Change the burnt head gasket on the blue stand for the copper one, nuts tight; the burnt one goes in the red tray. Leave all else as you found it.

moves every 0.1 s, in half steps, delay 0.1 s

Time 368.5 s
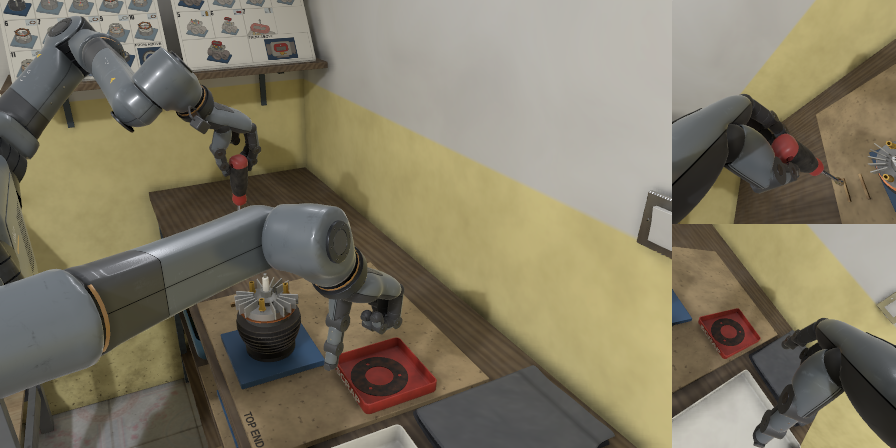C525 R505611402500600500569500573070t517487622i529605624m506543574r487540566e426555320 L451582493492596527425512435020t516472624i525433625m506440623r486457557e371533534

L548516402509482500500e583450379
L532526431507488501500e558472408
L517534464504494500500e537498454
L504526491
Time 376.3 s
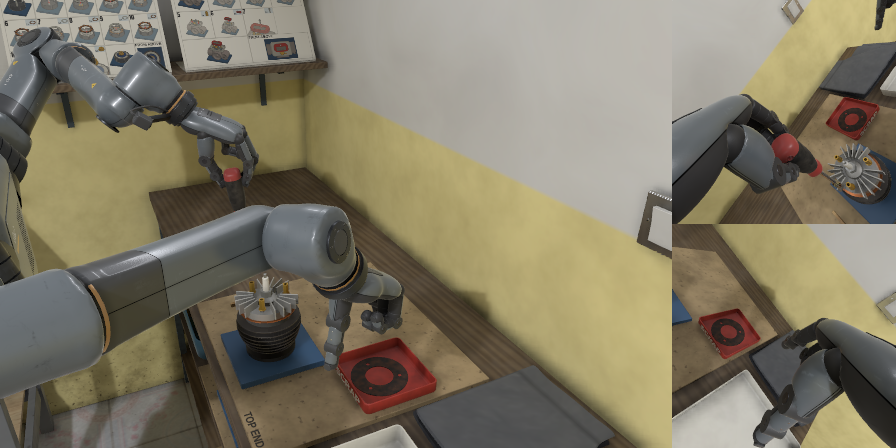C525 R505611402500600500569500573070t517487622i529605624m506543574r487540566e426555320 L450585486513599510401514496020t516472623i525433625m506440623r486457557e352541543

L496500497502484495500e575620526
L495500496502484495500e579624513
L495498494502484495500e572608498
L493498490503484496500e567584485
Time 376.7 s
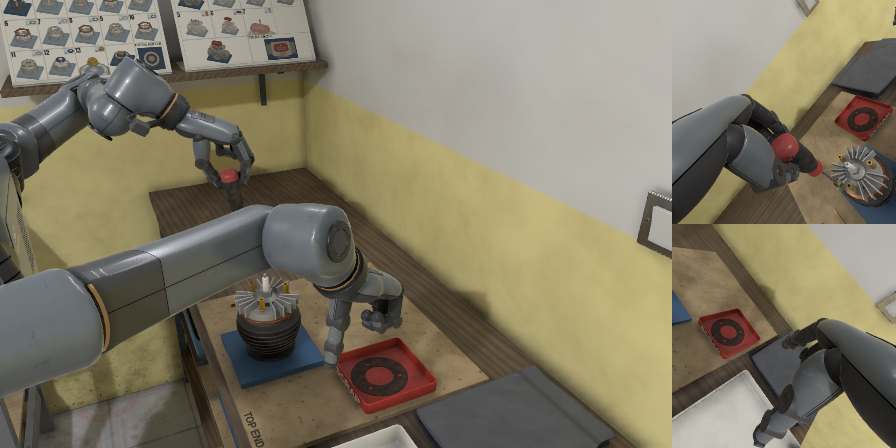C525 R505611403500600500569500573070t517487622i529605624m506543574r487540566e426555320 L449585486516598513403518485020t516472623i525433625m506440623r486457557e366565549

L493498490504484495500e563564478
L494500489504482495500e557552475
L494502480505470493500e562510467
Re500496500 L493504470508458489500e549422472
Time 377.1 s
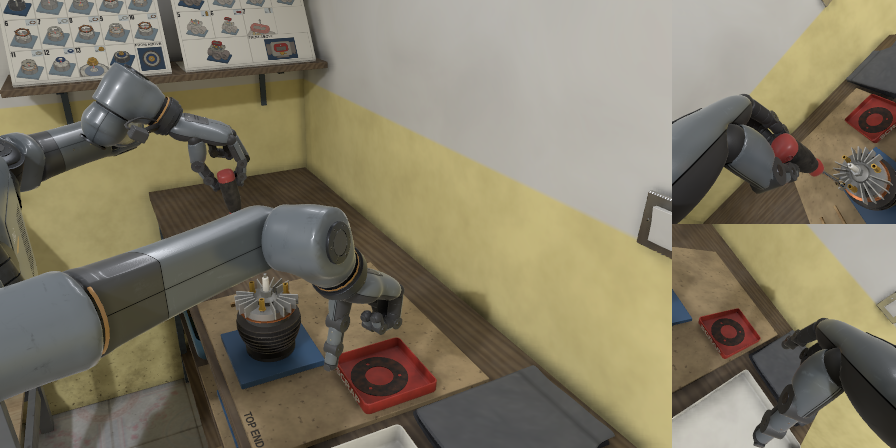C525 R505611402500600500569500573070t517487622i529605624m506543574r487540566e426556320 L447585484517597517406522472020t516472623i525433625m506440623r486457557e379581545

L493508465511452487500e529344469
L490512469511450487500e518322452
L491508471508450485500e518328423
L493510470508450485500e522346396
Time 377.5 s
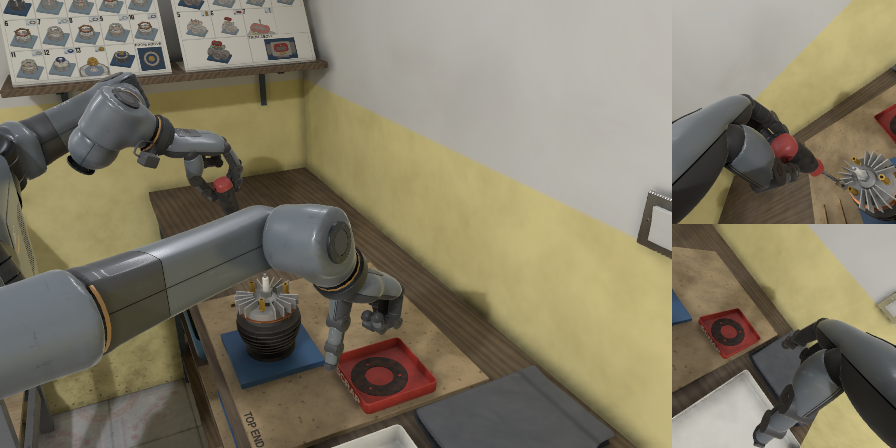C525 R505611402500600500569500573070t517487622i529605624m506543574r487540566e426555320 L446587478518594529423532445020t516472623i525433625m506440623r486457557e387555537

L497506481507462487500e516400415
L500500491e505460461
hold
hold
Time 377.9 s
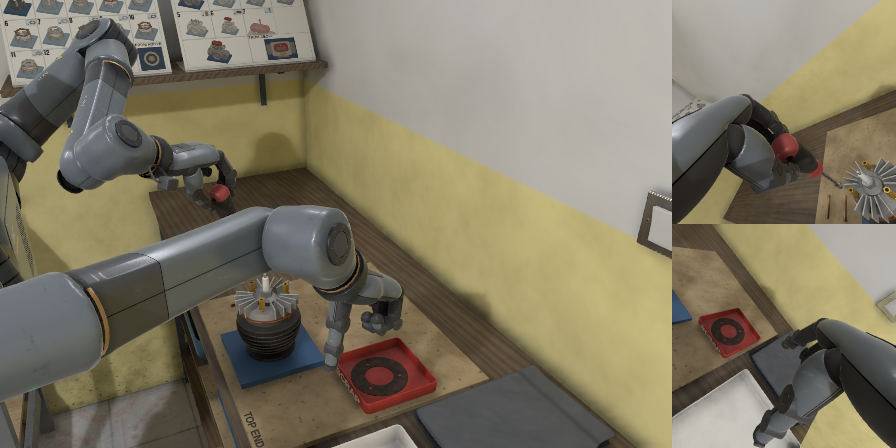C525 R505611402500600500569500573070t517487622i529605624m506543574r487540566e426555320 L445588474517591538443541429020t516472623i525433625m506440623r486457557e390533521

hold
hold
hold
hold
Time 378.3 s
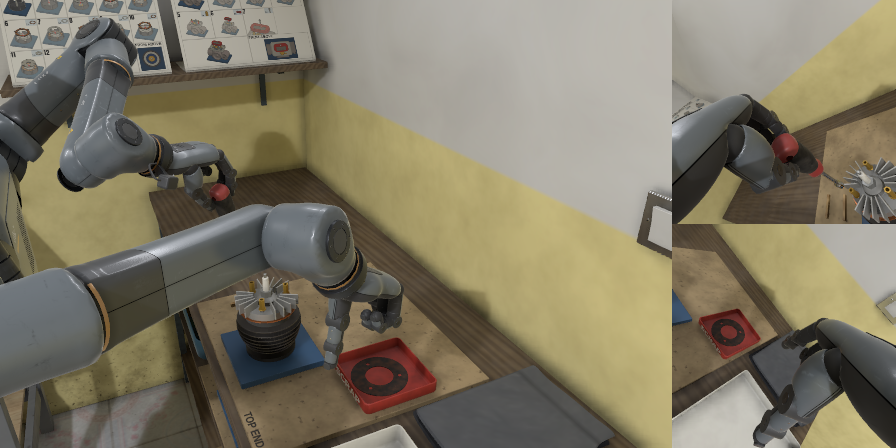C525 R505611403500600500569500573070t517487622i529605624m506543574r487540566e426555320 L445588475517591537443540429020t516472623i525433625m506440623r486457557e390533521

hold
hold
L500500500
L499502494
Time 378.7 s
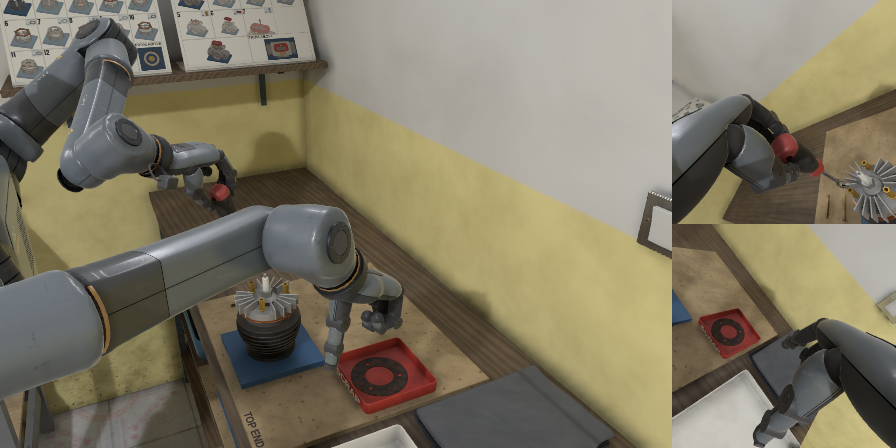C525 R505611402500600500569500573070t517487622i529605624m506543574r487540566e426555320 L445588474517591537442540429020t516472623i525433625m506440623r486457557e390533521

L499504489500502500500e502490490
L499504489e498486488
L499504489500502500500e499488489
L497504490500504500500e500492491
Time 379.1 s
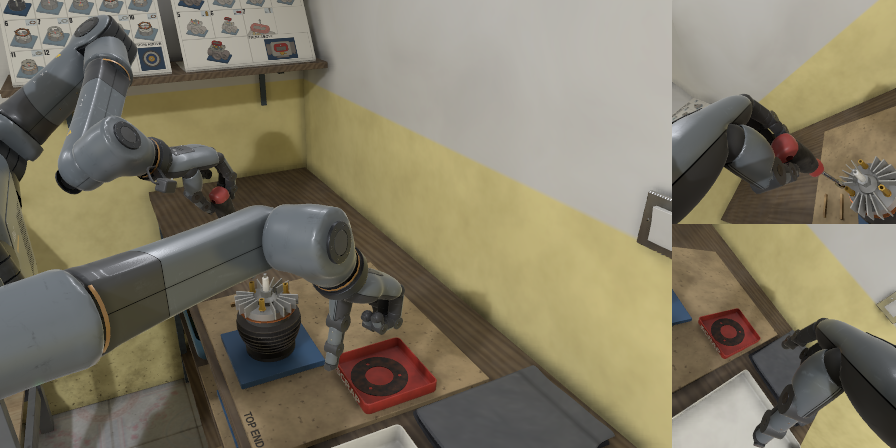C525 R505611402500600500569500573070t517487622i529605624m506543574r487540566e426555320 L445589473518591537442540429020t516472623i525433625m506440623r486457557e390532519

L498504492e500490491
L499506494500502500500e499490489
L500508496e500492491
L500510496e500494491
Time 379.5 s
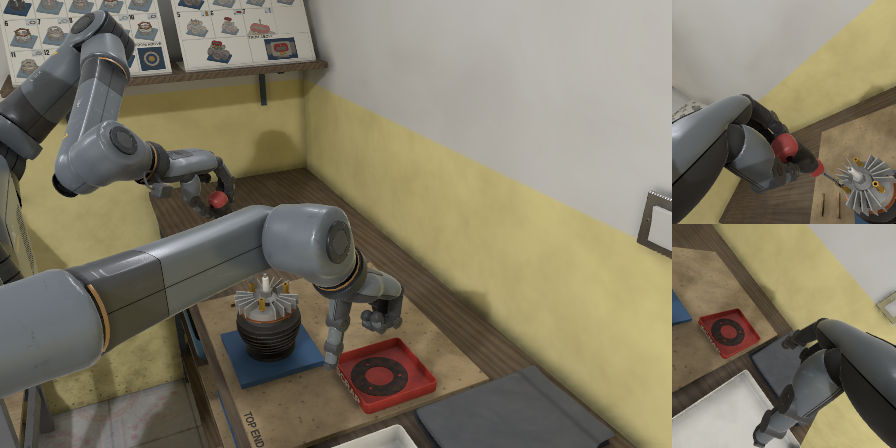C525 R505611402500600500569500573070t517487622i529605624m506543574r487540566e426555320 L445591471518591537440540430020t516472623i525433625m506440623r486457557e390530517

L499510498e500492491
L500510500e499494494
L498498501e501504502
hold
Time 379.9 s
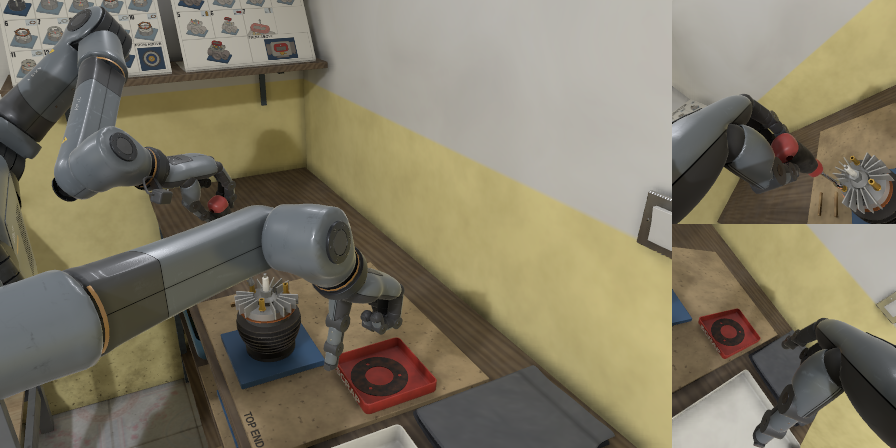C525 R505611402500600500569500573070t517487622i529605624m506543574r487540566e426555320 L445592470519591537440540431020t516472623i525433625m506440623r486457557e390528515

hold
hold
L500502500
hold
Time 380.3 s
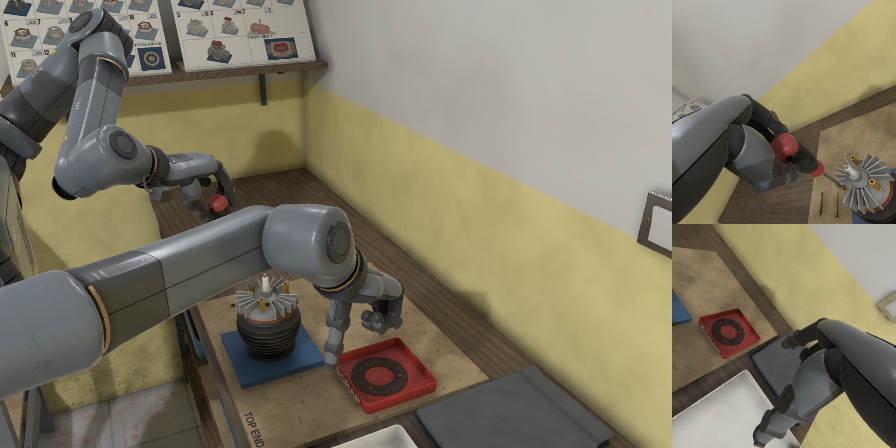C525 R505611402500600500569500573070t517487622i529605624m506543574r487540566e426556320 L445592470518591537440540430020t516472623i525432625m506440623r486457557e390529516

L500500504
L495500512498502496500e486492507
L492498515497502495500e477486508
L498498517498500496500e478486505
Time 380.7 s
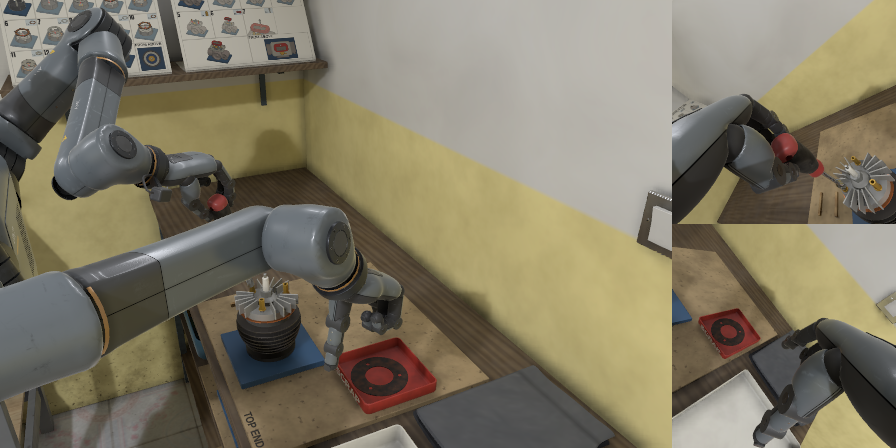C525 R505611402500600500569500573070t517487622i529605624m506543574r487540566e426555320 L444592471519591536440540431020t516472623i525432625m506440623r486457557e389528517

L502496517e480486501
L504498512e485486497
Le489486492
L501502502e493486490
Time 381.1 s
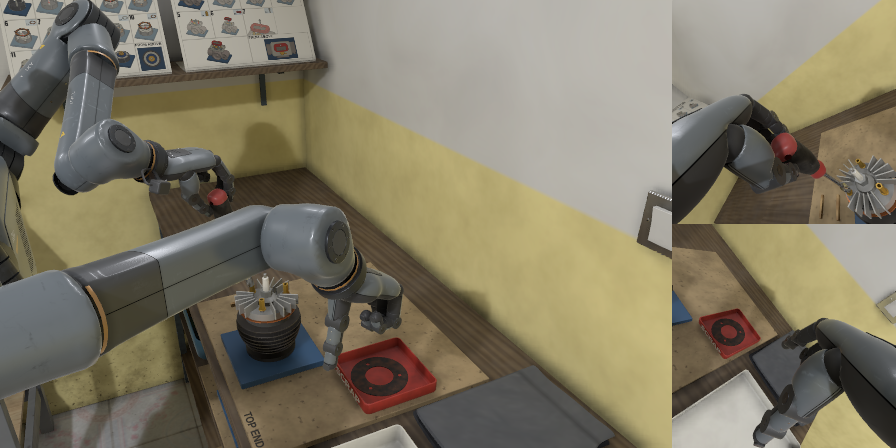C525 R505611402500600500569500573070t517487622i529605624m506543574r487540566e426556320 L444591474521591535441540430020t516472623i525432625m506439623r486457557e384525517

L505502509498500501500e488490499
L514498527488500507500e474504527
L523494544476496510500e466516547
L527496551472482510500e476518540
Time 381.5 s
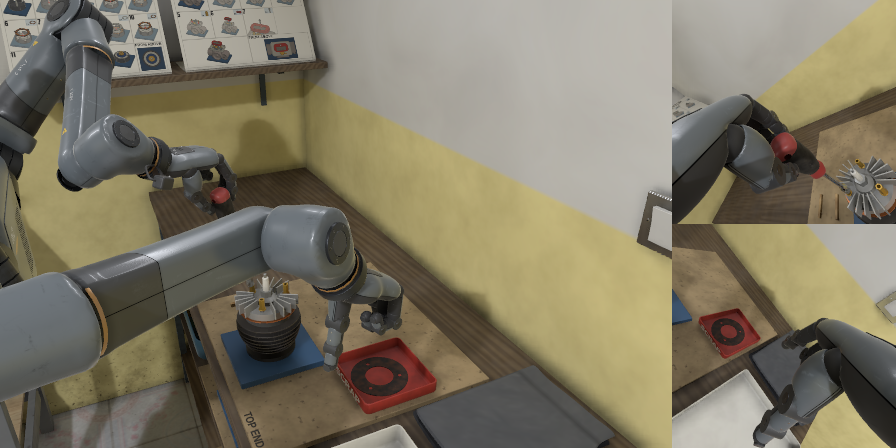C525 R505611402500600500569500573070t517487622i529605624m506543574r487540566e426556320 L445590475519593531440536429019t516472623i525432625m506439623r486457557e381524519

L528500553473482512500
L530504552473518517500
L525506548477546517500e435552575
L511508533489536508500
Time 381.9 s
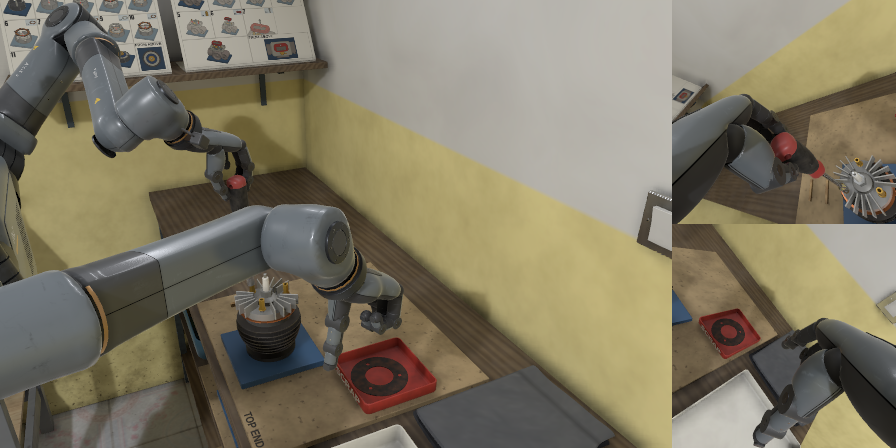C525 R505611402500600500569500573070t517487622i529605624m506543574r487540566e426556320 L451588485508599512439514422019t516472623i525432625m506439623r486457557e373529529

hold
hold
hold
L504494498
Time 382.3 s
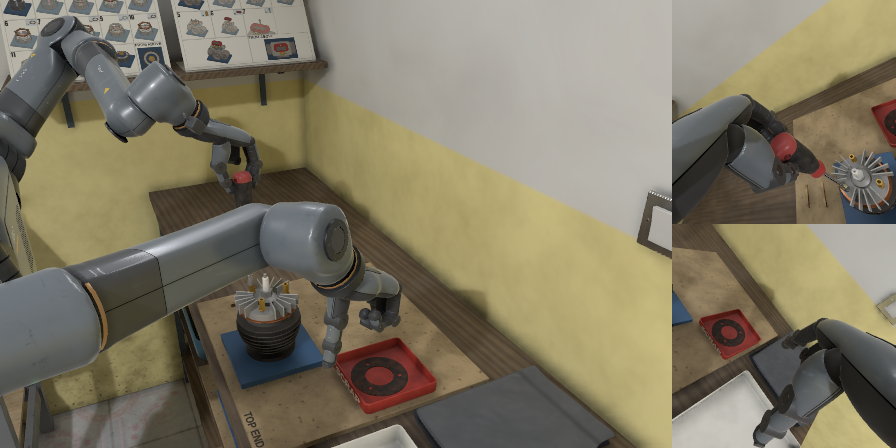C525 R504611403500600500569500573070t517487622i529605624m506543574r487540566e426556320 L452588489506600505427508432019t516472623i525432625m506439623r486457557e367533535

L500482500
L490482489511496494500
L481490472520492487500
L476502454527488483500
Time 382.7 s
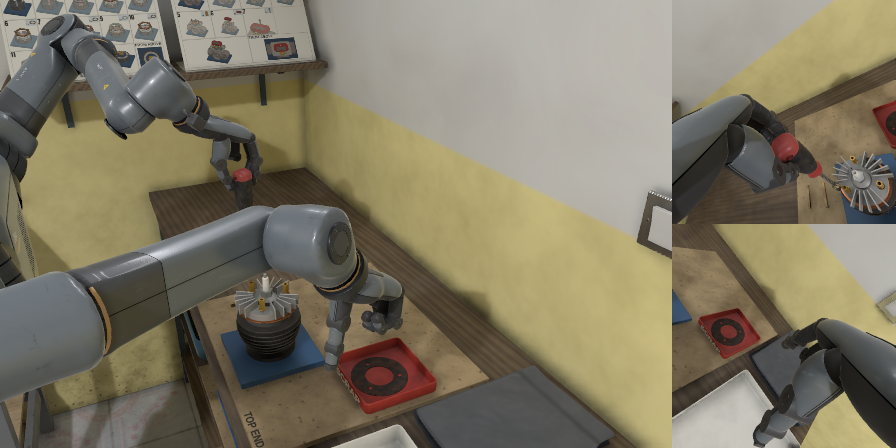C525 R505611403500600500569500573070t517487622i529605624m506543574r487540566e426556320 L452586488507599508428511432020t516472623i525432625m506439623r486457557e368532534

L474510446533486481500
R501502497 L473514444535486481500e561458423
L475514452532488483500e548448407
L483508473519492490500e526464434
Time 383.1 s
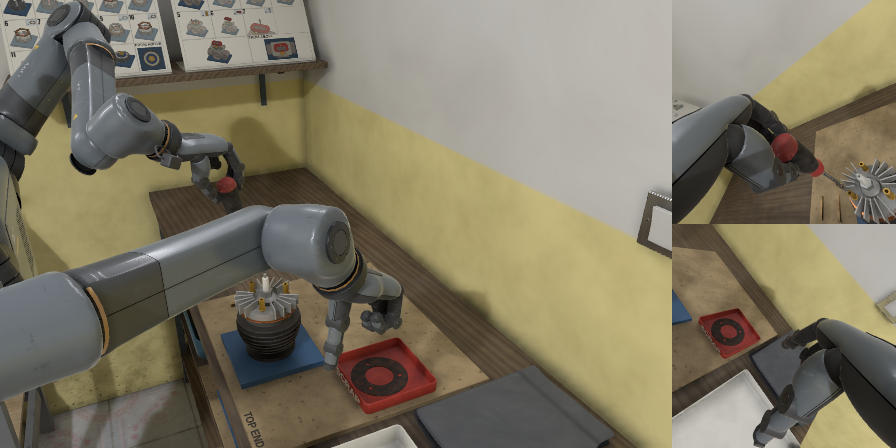C525 R505611402500600500569500573070t517487622i529605624m506543574r487540566e426556320 L447588478518593532437536431020t516472623i525432625m506439623r486457557e379525522

L493502490e508488476
Le501498497
hold
hold
